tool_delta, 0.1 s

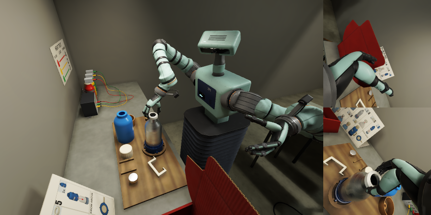R -42 451 625, 1 100 2, -87 1 -50, 46, tips 13 10 104, 18 68 105, 3 69 105. L 252 281 311, -98 -8 20, 21 -42 88, 81, tips 13 10 103, 18 -89 104, 3 -89 105. Base. Camera 707, 0 54 84, 100 -1 0

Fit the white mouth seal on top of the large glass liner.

R501500506500500500486t501511499i499494499m500495499 L500500500500500500500t500500500i500500500 B500500500
